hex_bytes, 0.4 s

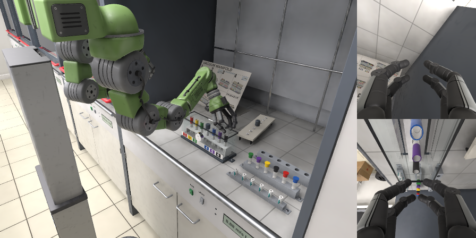R 221 533 942, 40 78 -48, 77 0 64, 23, tips 19 -17 147, 18 21 147, -18 11 144, -18 -10 144. L -193 430 1404, 18 91 39, -92 1 40, 29, tips 18 22 147, 18 -23 146, -18 -22 146, -18 22 146. Base. Camera 695, 0 46 89, 100 1 0

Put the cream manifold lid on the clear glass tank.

4A261A86A7378CB6DEDCC8008008008007BA7FF80084581C8007A181A8068037F8800800800C45800800800800800800800800800800800800800800800
